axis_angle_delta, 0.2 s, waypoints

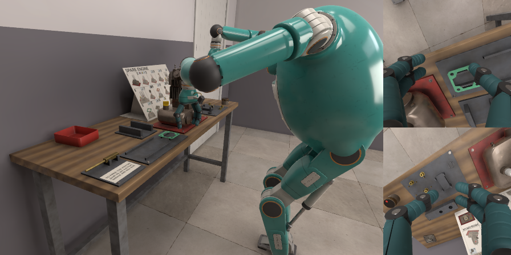R 516 -257 913, 0 1 -100, 46 89 1, 25, tips 0 -22 145, 12 20 147, -12 20 146. L 454 199 758, 0 0 -100, 41 91 0, 67, tips 0 42 146, 12 -41 146, -12 -41 147. Base. Camera 60 1031 1063, 39 -86 -33, -91 -42 4

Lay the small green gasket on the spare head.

right position: 0.0 0.0 0.0; gripper: 2.5; index: 0.0 -0.1 0.0; middle: 0.0 0.0 0.0
left gripper: 6.7; thumb: 0.0 -0.1 0.0; index: 0.0 0.0 0.0; middle: 0.0 0.0 0.0
base: 0.3 -0.3 0.3
